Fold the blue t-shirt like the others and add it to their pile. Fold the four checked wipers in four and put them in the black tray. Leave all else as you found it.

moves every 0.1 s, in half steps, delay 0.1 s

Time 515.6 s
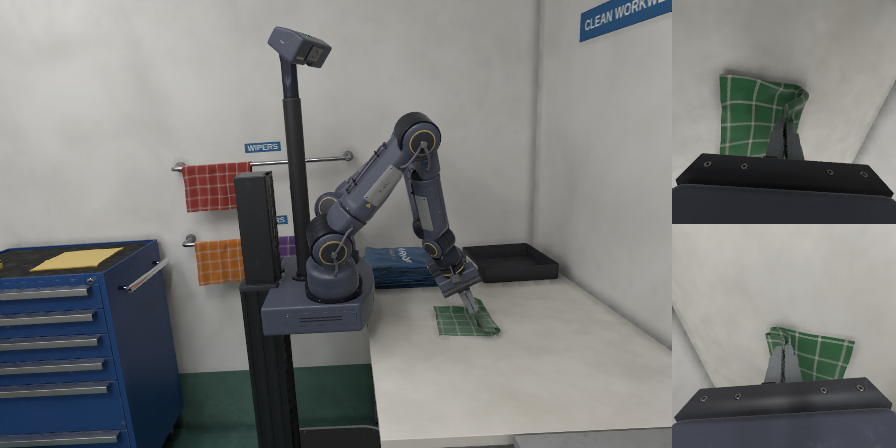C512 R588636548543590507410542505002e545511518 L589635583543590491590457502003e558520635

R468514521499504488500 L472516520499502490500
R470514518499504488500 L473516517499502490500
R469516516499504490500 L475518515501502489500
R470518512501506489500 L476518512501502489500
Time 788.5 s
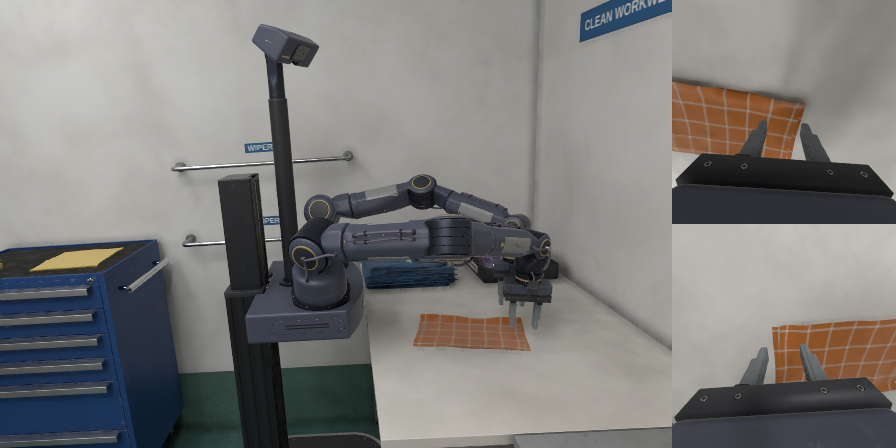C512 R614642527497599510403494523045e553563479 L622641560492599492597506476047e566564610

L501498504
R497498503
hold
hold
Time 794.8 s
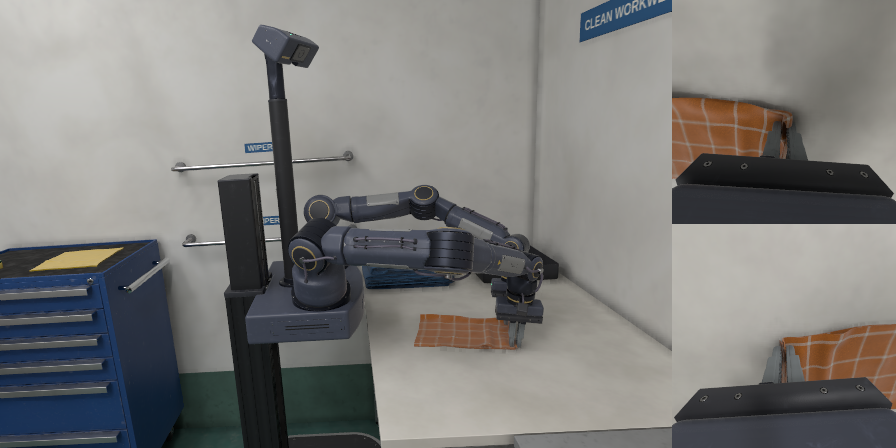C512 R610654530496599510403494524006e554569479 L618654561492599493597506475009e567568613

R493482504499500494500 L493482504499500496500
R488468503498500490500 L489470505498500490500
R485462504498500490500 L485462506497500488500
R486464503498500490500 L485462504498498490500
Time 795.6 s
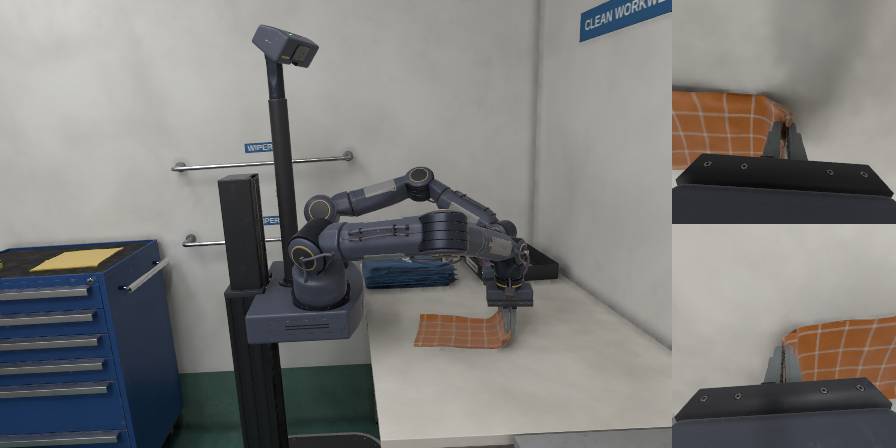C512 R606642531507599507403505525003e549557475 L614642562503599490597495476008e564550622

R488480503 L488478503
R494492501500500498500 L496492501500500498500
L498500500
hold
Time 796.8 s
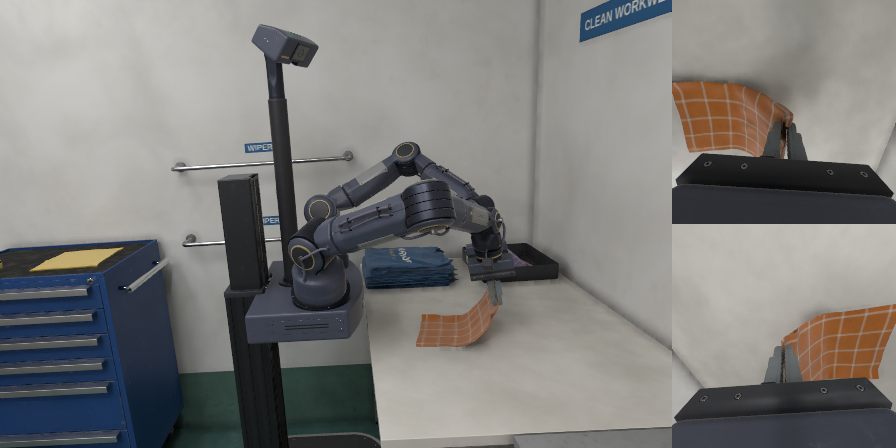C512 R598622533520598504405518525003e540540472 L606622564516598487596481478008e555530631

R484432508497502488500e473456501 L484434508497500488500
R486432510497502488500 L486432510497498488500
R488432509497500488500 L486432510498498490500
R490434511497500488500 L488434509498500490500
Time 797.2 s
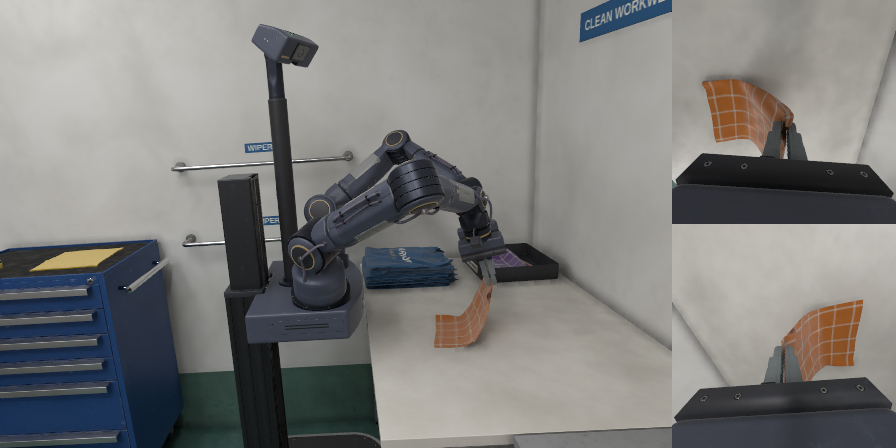C512 R595607535528596502407527526003e533530472 L603607566525596485594472479008e547520636

R491436515497502488500 L493436512497500488500
R498436517497502488500e487472514 L498436517497498488500
R504440522497500488500e493480514 L502440522498498490500
R509442529498500490500e501482520 L508442531499500490500
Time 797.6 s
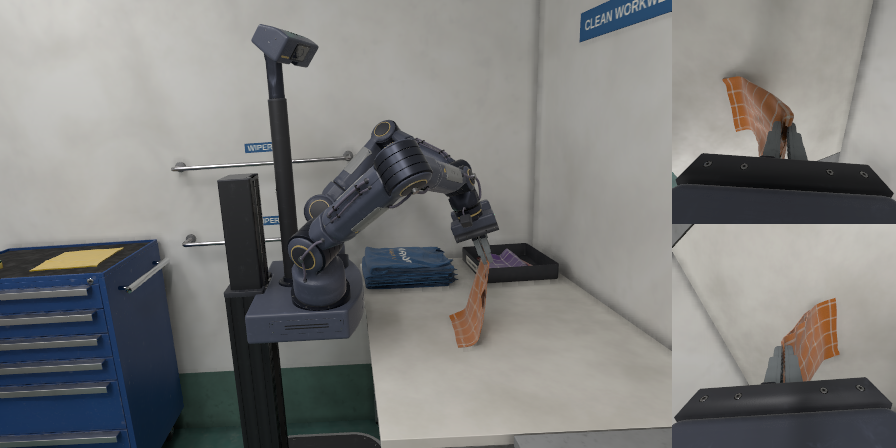C512 R595594538536593500410535526003e530523475 L602594569532593483592465481008e540513640

R512442538499502490500e507482529 L512444538499500488500
R516444545499502488500e515486533 L516444545499500488500
R518450547497502488500 L519448549499498490500
R521454550499500488500 L521454550499498490500
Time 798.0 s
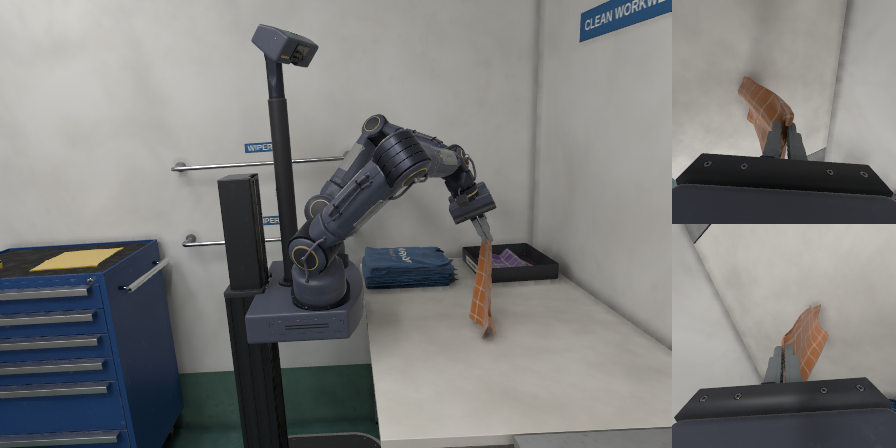C512 R598582546543590498413542526003e532519482 L605582577540590483588457481008e532509646

R519460549499500488500 L521462550499500490500
R519466549499500490500 L519466549499500490500
R519468551500500492500 L519468551498500492500
R521470550500500492500 L521470550499500494500
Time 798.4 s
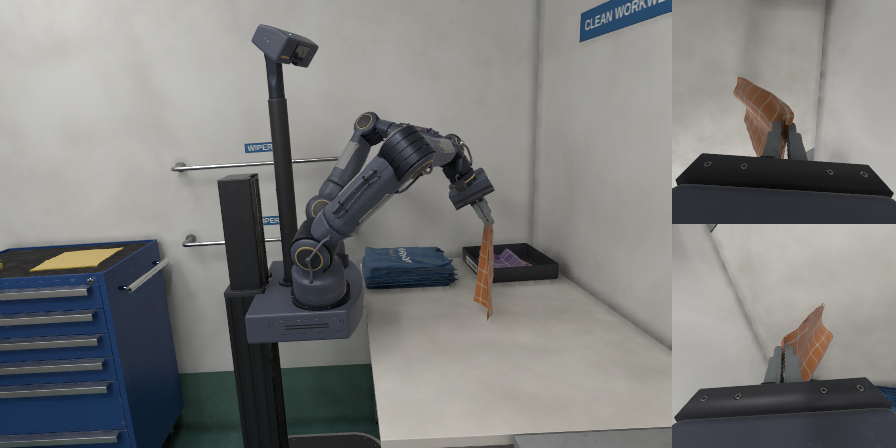C512 R603574557550587498417549526003e537518490 L610574588546587482585451482008e527507652

R523470550500502492500e532508545 L524470552500500494500
R524472552499502494500 L524470552500498494500
R524472554499500494500 L524472554500498492500
R526474553500500492500 L525474556500498492500
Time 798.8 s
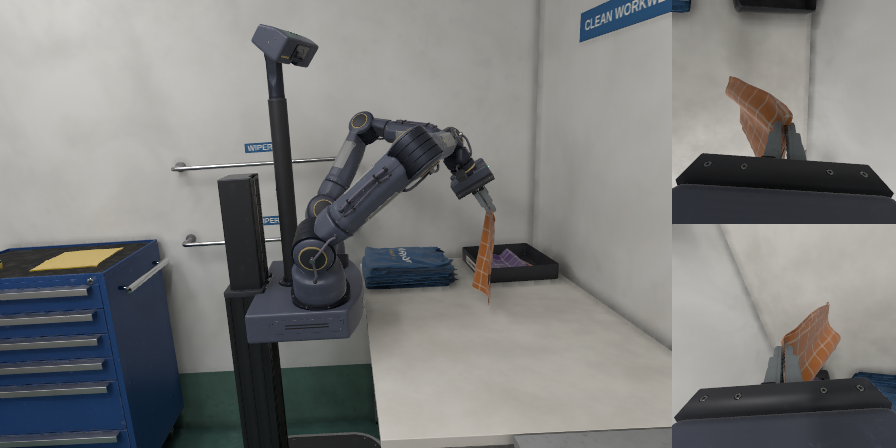C512 R608568568553585497419552526003e543519501 L615568599550585482583447483007e523506656

R527474557500500492500 L528474559500500494500
R529478557500500492500 L530480558500500494500
R531480558500500492500 L530482560500498494500e500514525
R532484560500500492500 L530484560500498494500e502516524
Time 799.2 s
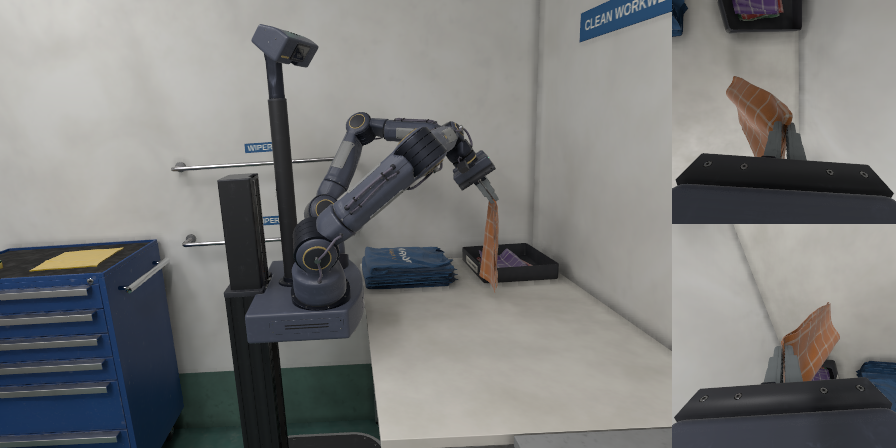C512 R614563580557582497422556526003e547521513 L622563611554582482580443483007e521508660

R532486562500500492500 L532486562500498494500
R532488562500500492500 L534488561500500492500
R531492558500502492500e516526570 L532492560500500492500
R520496536 L518496537
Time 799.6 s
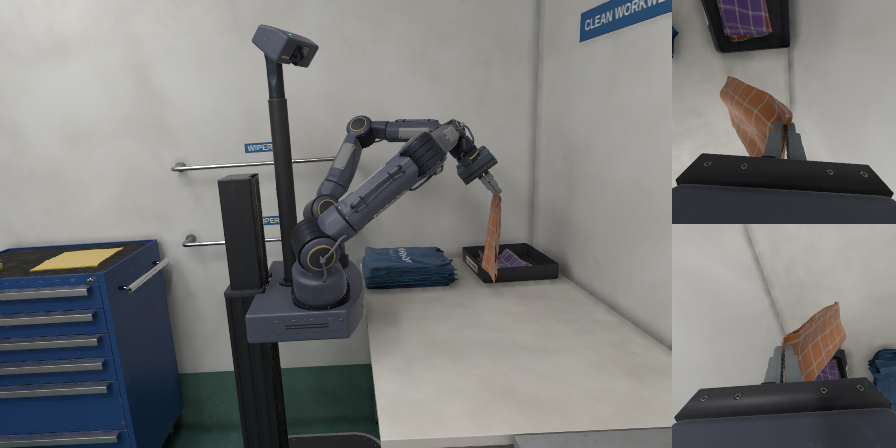C512 R622561594561579496424560527003e550525529 L629561625558579483578439483007e522511665

L505498513
hold
L497496495
hold
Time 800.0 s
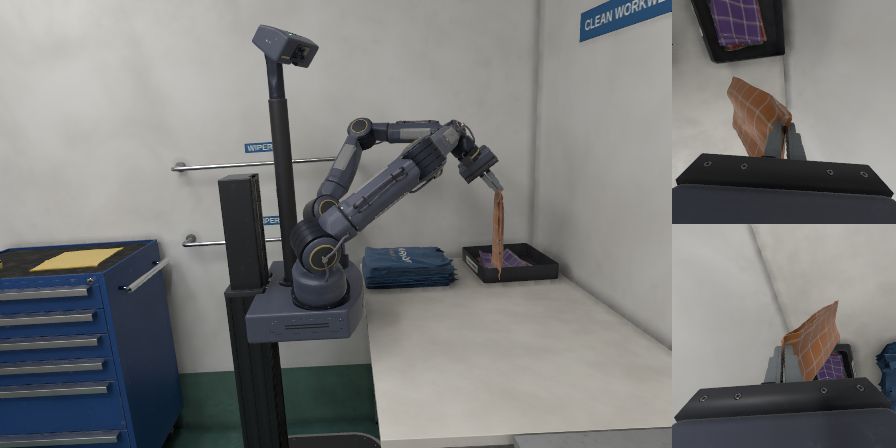C512 R624560597563578496426561527003e551526531 L631561628559579483577438483007e522511665

hold
R497498497
R499498494 L499498496
hold
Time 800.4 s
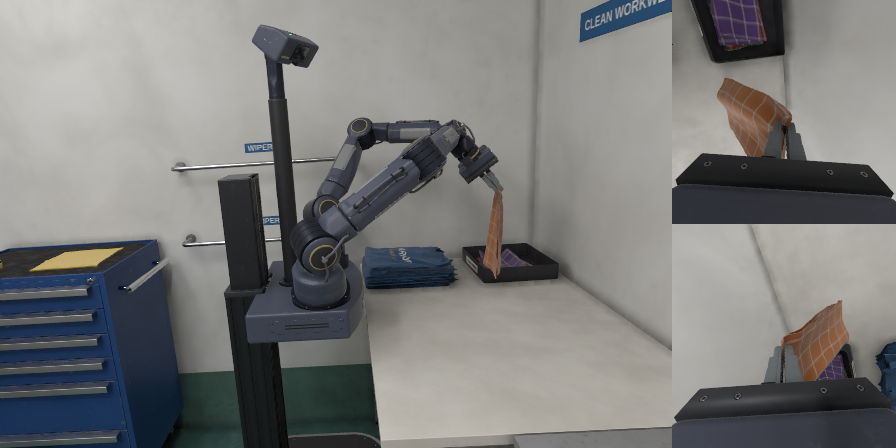C512 R624561597562578496426561527003e551526531 L631561628559579483577438484007e522511665

hold
hold
hold
hold
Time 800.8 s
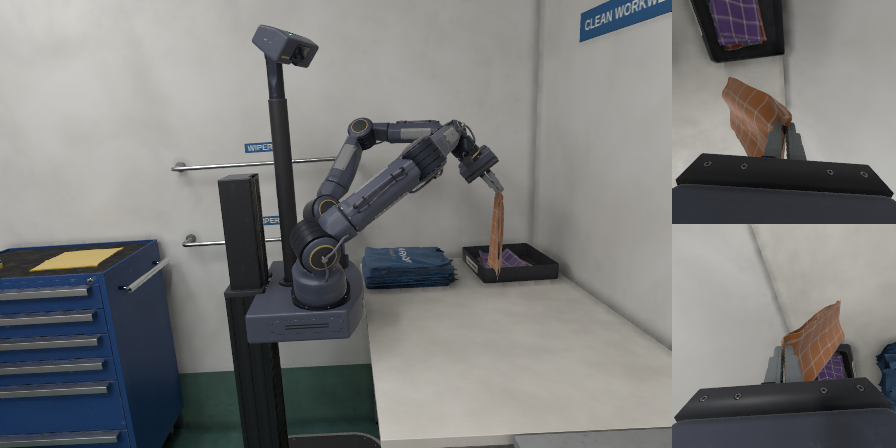C512 R624561597562578496426561527003e551526530 L631561628559579483577438484007e523512665

hold
hold
B505499506
B514496519
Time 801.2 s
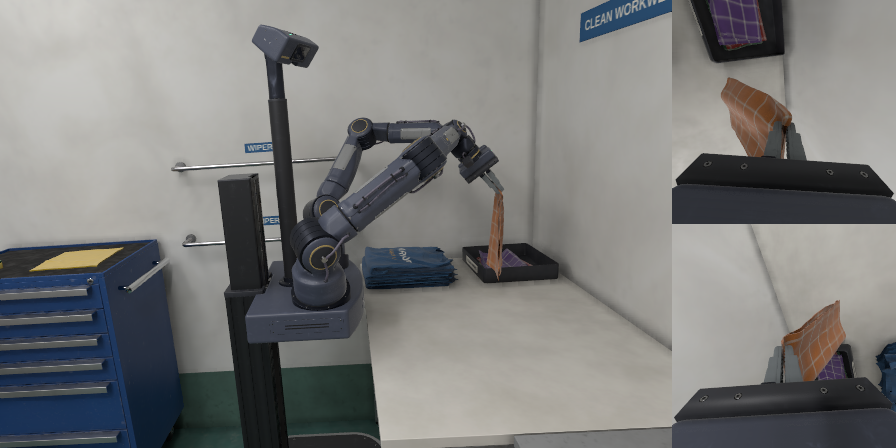C512 R624561597562578496426561527003e551526530 L631561628559579483577438484007e523512665

B526493535
B536491549
B545490561
B549489567
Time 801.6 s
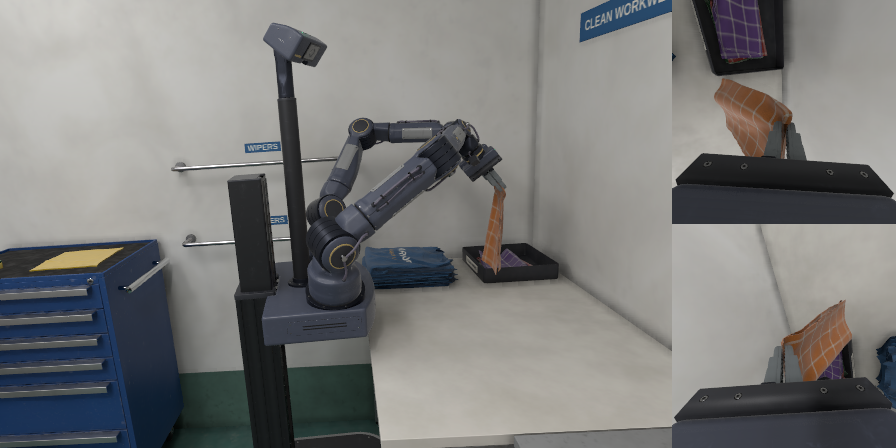C512 R632561612563578503423561518003e571526540 L636561644561579490578438493007e524512669

B551489570
B551489569
B547490565
B539491554
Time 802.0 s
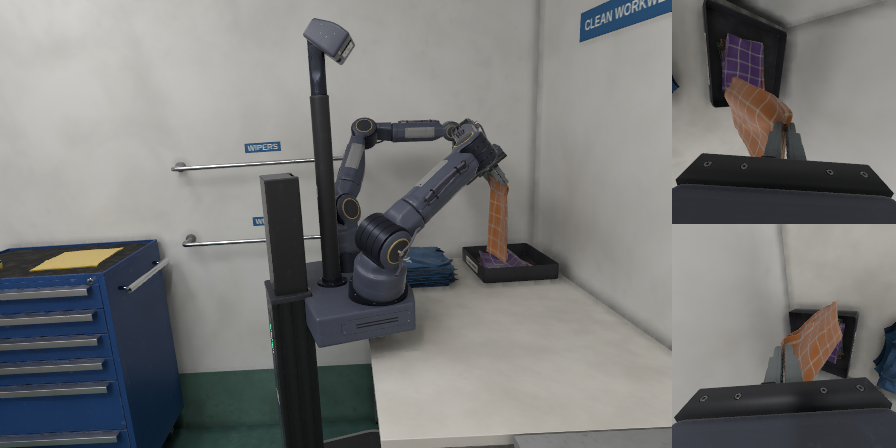C512 R643561641561578516421561502003e597526557 L640561673562579503578438509007e525512674

B530493541
B519495527
hold
hold
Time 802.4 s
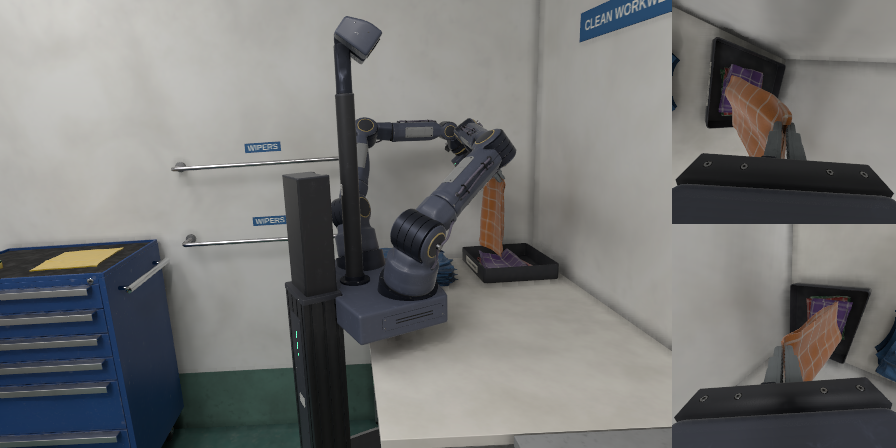C512 R646561656559578522421561494003e607525565 L640561688561579509577438517007e525511676

hold
hold
hold
hold
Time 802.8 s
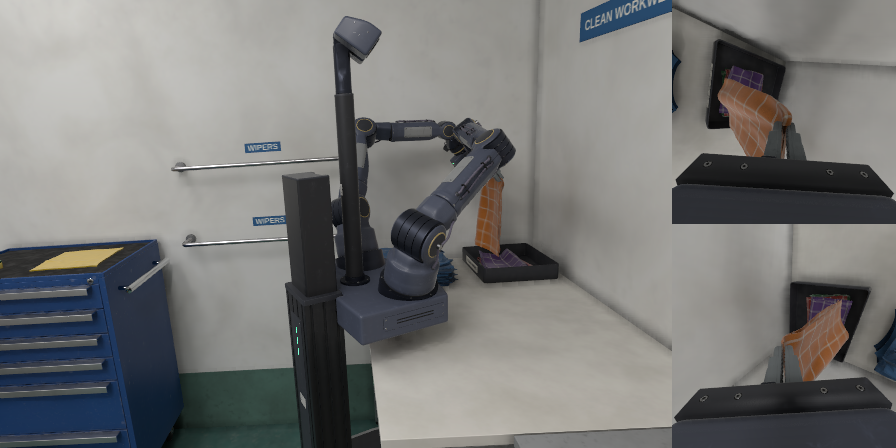C512 R645560656559578522421561493003e607526566 L639561688561578509577438517007e525511676

hold
hold
hold
hold
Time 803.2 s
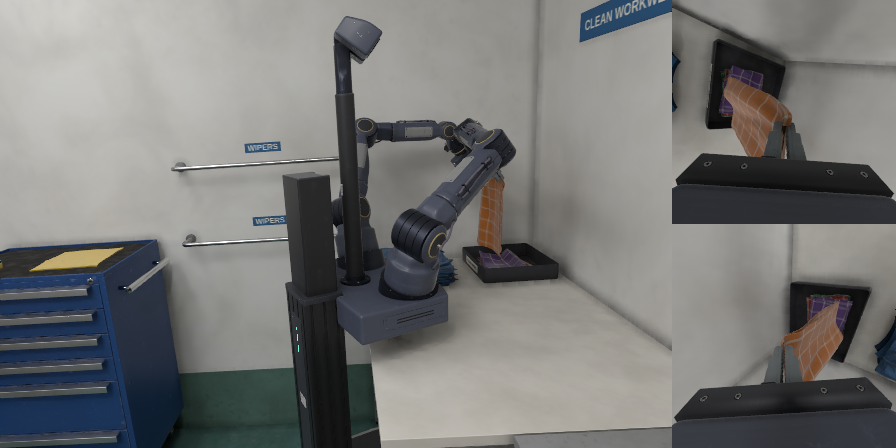C512 R645561656559578522421561494003e607526566 L639561688561579509577438517007e525512676

hold
hold
L499498496
hold
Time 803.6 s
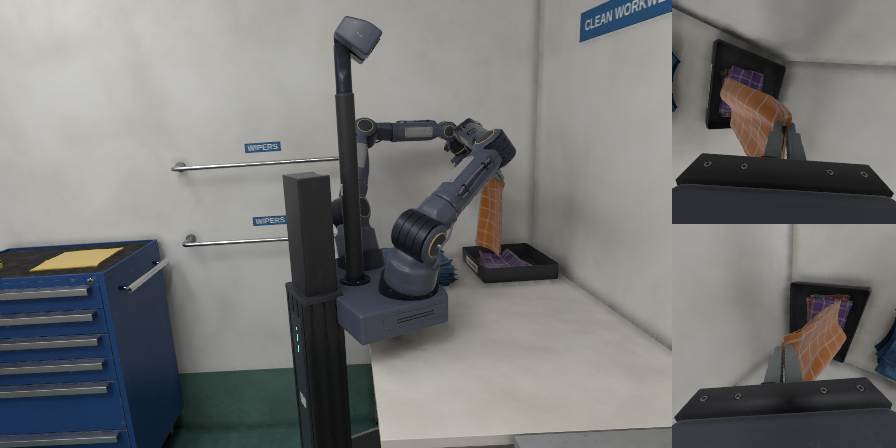C512 R645561656559578522421561494003e607526566 L639561688561579509577438517007e525512676

hold
hold
hold
hold
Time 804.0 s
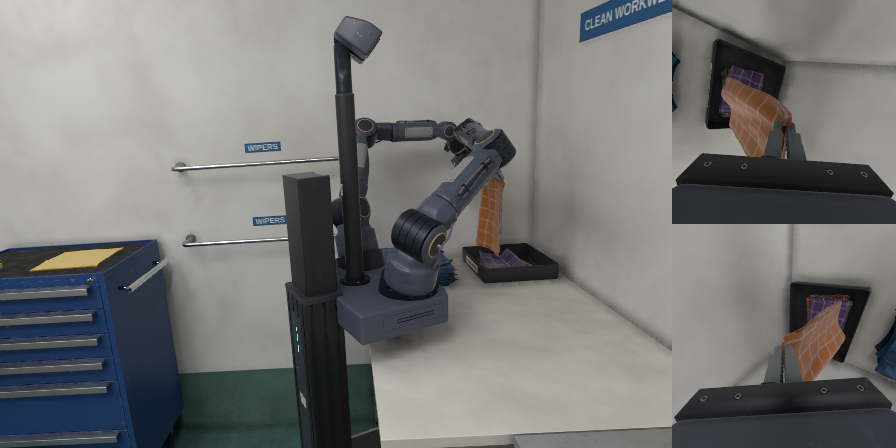C512 R645561656559578522421561494003e607526566 L639561688561579509577438517007e525512676

hold
hold
R489514505504508499500 L500514506504508499500
R478530512508516498500 L501528512510516498500
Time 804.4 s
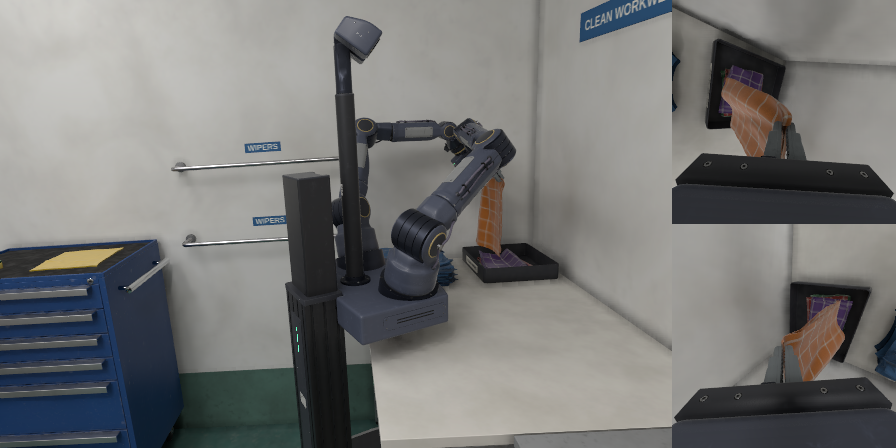C512 R645562657559578522421561496003e607526566 L639562688562578509577438515007e525512677

R477540516509518496500 L502538514511518495500
R486538510509518496500 L502538510509518496500
R493542506507514496500 L503542505505514497500
R499542502503508495500 L507542502503508495500
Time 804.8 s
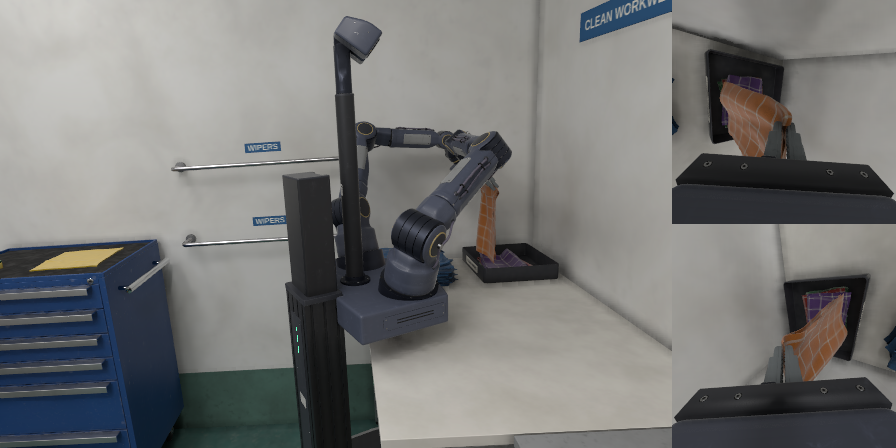C512 R642571660564575519423563510003e606528570 L640571691565576506576435501007e525516681

R502544500501506496500 L508544500501504496500
R506540499501506496500e509524512 L510540498501504496500
R512538499500504494500 L516538498500504494500
R518536497500502494500 L522536498500502494500
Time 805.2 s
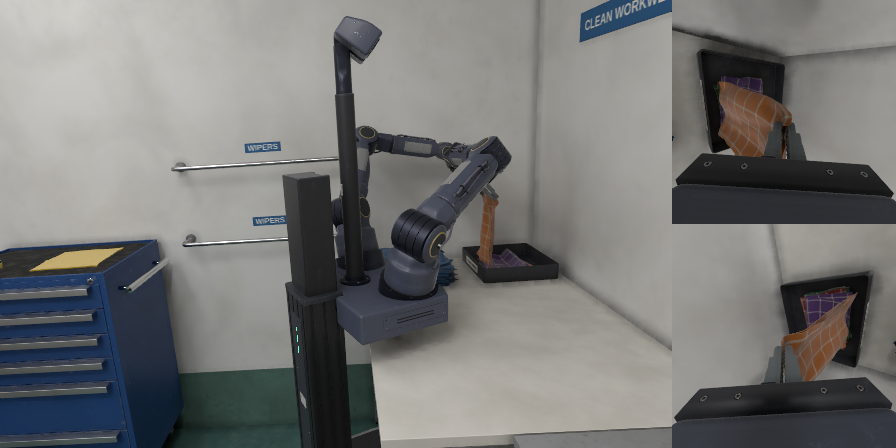C512 R643580661567572516426566513003e607532573 L643580692568574504574432498007e527520684

R526532497500500494500 L528532497500500494500
R536528495500502494500 L534528495500500494500
R542528495500502494500 L538526496500500494500
R543526497500502494500 L541526498500500494500
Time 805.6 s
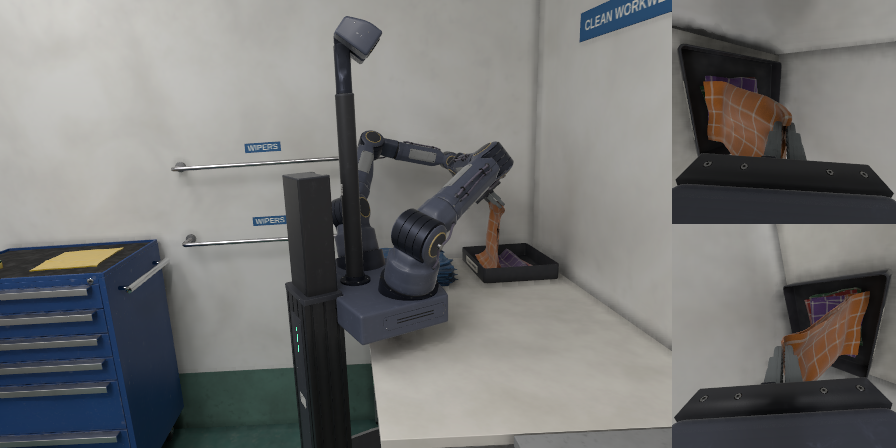C512 R649586661570570516429569514003e608535573 L649586692570571504571430498007e531524685

R541526498500500494500 L538526496500500494500
R538528496500500494500 L538528496500500494500
R536528497502500493500 L536528497500498494500
R536528497502500493500 L534528497500498494500
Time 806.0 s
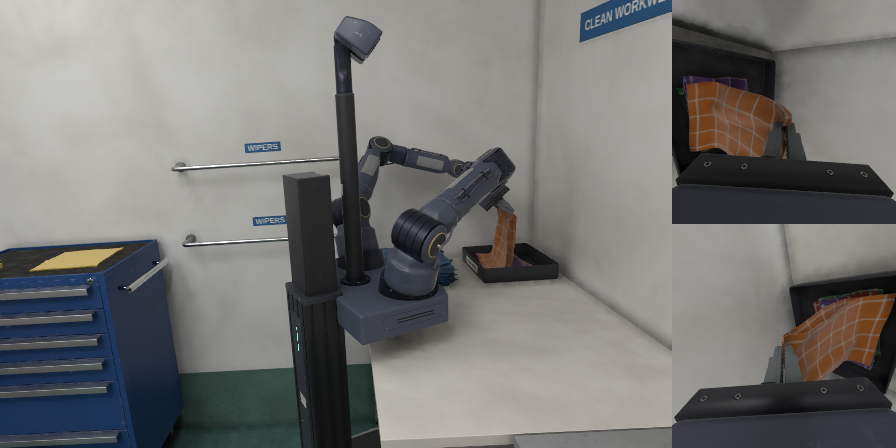C512 R658593661573567515432572514003e610539574 L658593692573568503568427498007e539529686

R536528495500500494500e512530505 L532526498500500494500
R534528497500500494500e510530506 L532528498500500494500
R534528497500500494500e508530508 L532530498500498494500
R534528497500500494500 L534528495500498494500
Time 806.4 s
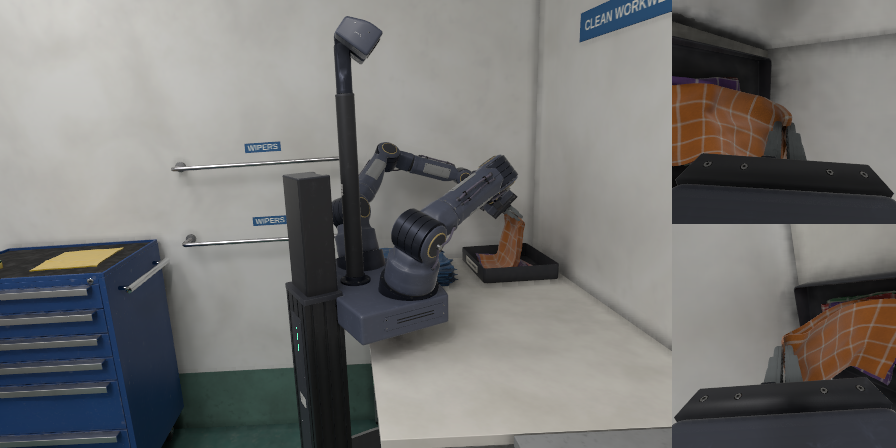C512 R667600661576563516435575514003e612545575 L667600692577564504564423499007e547537686

R532530496500500494500 L532528496500498494500
R530532496500500494500 L530530496500498494500
R530532496500500494500 L528532497500500494500
R528534495500500494500 L526536497501500496500
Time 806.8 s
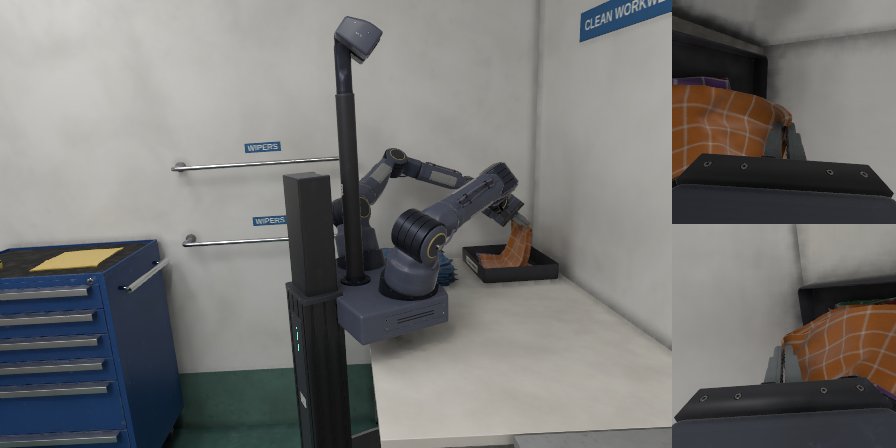C512 R674606661578560515438577514003e613550577 L673606692579561505561421499007e552541685

R526536497 L524536498501498496500
R522534496501500496500 L522532496501498496500
R514518497 L514518497
R503506497
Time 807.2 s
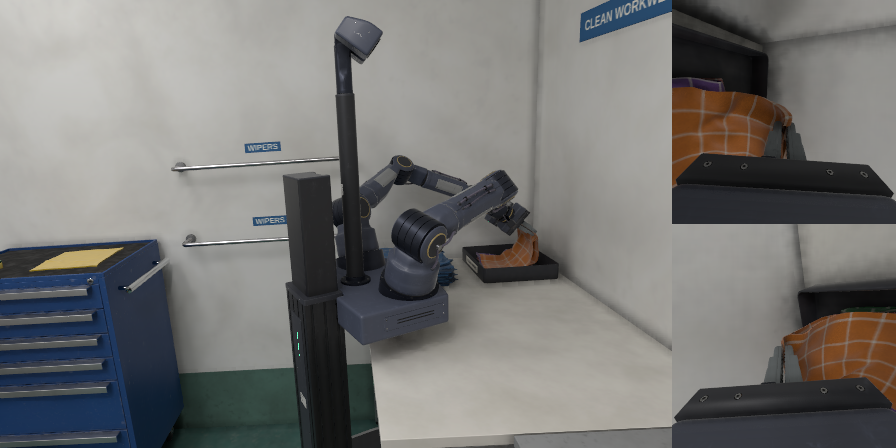C512 R679614660580558516441579515003e614556579 L678614692581559505559419500007e558550684

hold
L497498497
hold
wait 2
R485508500499504502500 L489508499500504502500
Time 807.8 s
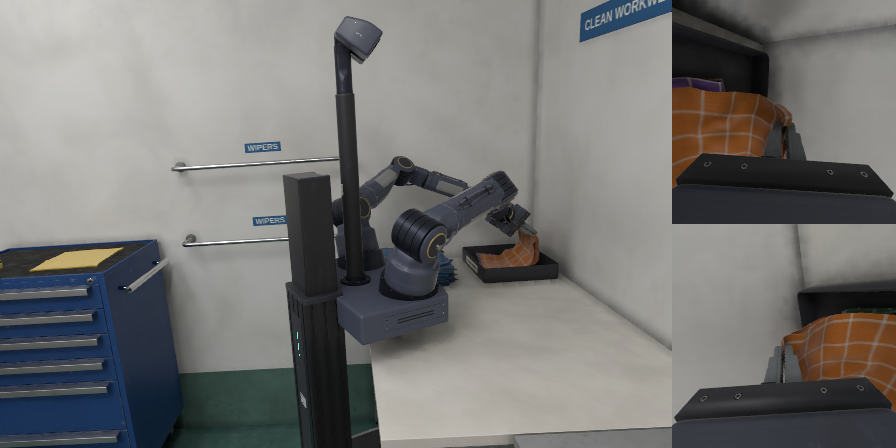C512 R679614660580558516441579515003e614556579 L678614692581559506559419500007e558549684

R471520501499508504500 L484520502499508504500
R464524505499508504500 L478526504499510504500
R466524503499510504500 L476524502499512504500
R465522501498510507500e490524519 L473524501500512506500
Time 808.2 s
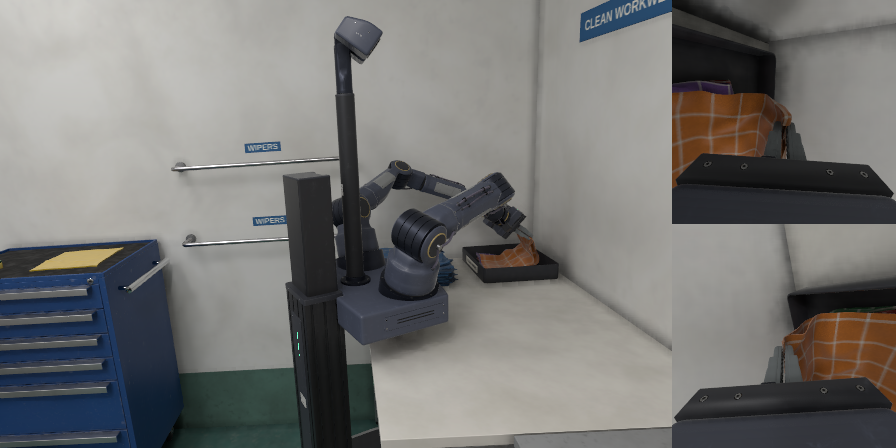C512 R674619661579560511439577517003e611558582 L675619693579561501561421497007e554556689

R463524501498508507500e490520517 L473524501498510507500
R465522499500506508500e494512508 L471522499498506509500
R463520499501502510500 L467520498501502510500
R463520499501498512500 L463518499501500512500
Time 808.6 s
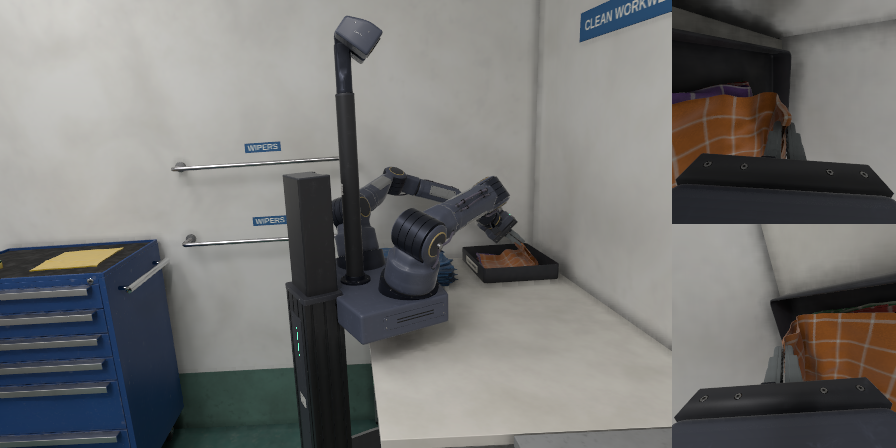C512 R667624662576565507435574519003e610561584 L669624693575566495565425494007e551558692

R461520500501498512500 L459520500501500512500
R463522499501498512500 L459520502501500512500
R461522502501498512500 L461520502501500512500
R463524499503498514500 L461524502502500514500
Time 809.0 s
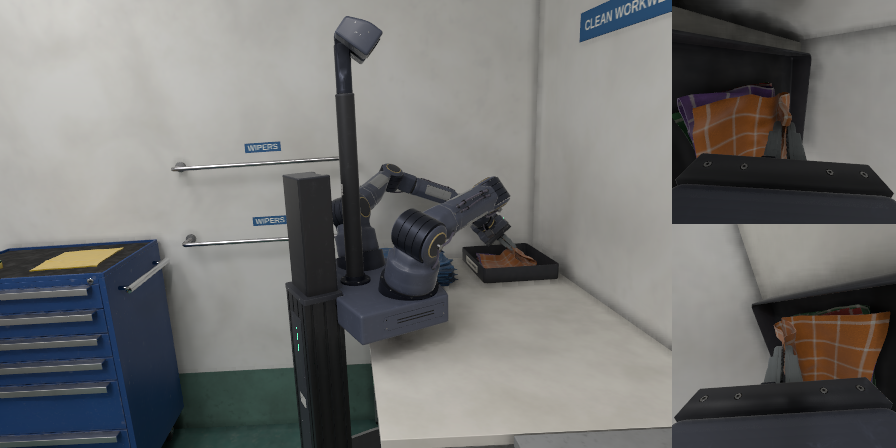C512 R659629663570571508429568518003e611561584 L661629694569572496572431493007e548555693

R463524499502498514500 L463524499502500514500
R465524501501498512500 L465524499501500512500
R463526501501498512500 L465526501501500512500
R465526501501498512500 L467526500501500512500
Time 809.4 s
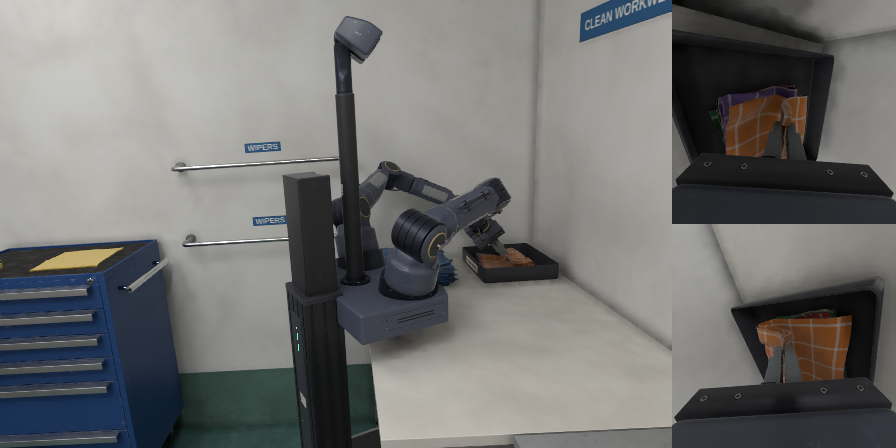C512 R652634663564577509423561518003e611562584 L654634694563578496577437493007e546554694

R469526500501498512500 L469526500501500512500
R469528500503496512500e505520497 L469528500501500512500e499510504
R471528499503496512500e507520496 L471528501503500512500
R483516498e504516499 L482516501
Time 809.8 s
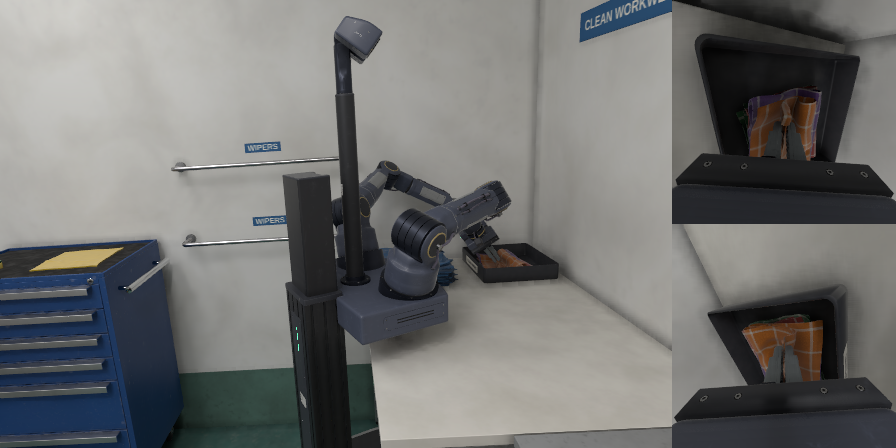C512 R645640664556582511418554517003e612564583 L647640695556583497583444493007e545554694

R493504498e499506504 L493504498500500502500
Re500504500
hold
hold
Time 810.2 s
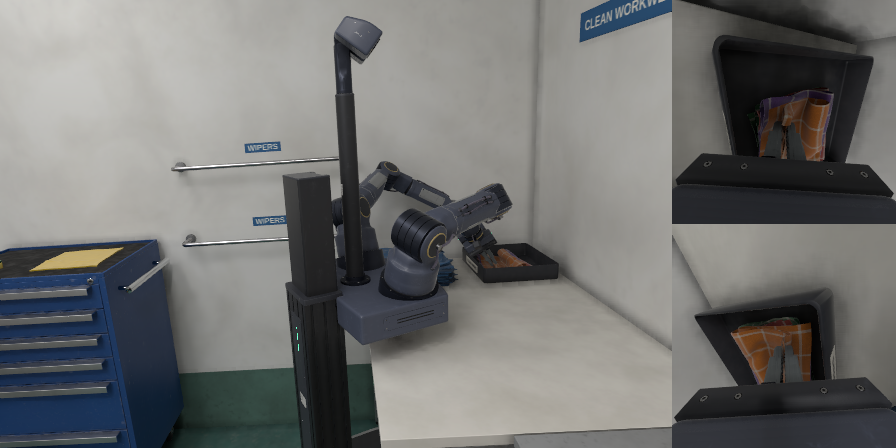C512 R643642664554583512416552517003e612565583 L645643695553585497584447492007e545554694

hold
R503496497500500500510 L501494498500500500505
R507492496500500500521 L505492497500500500517
R509492496 L509492496
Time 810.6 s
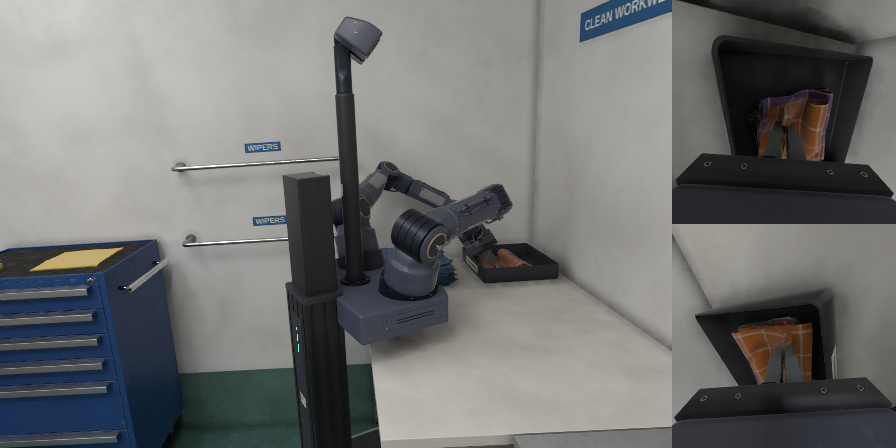C512 R643642664554583512416552517003e612565583 L646642695553585497584447492007e546554694

R509492496500500500533 L510492498500500500529
R509492496 L509492496
R507492496 L507492496
R503494495 L505494497
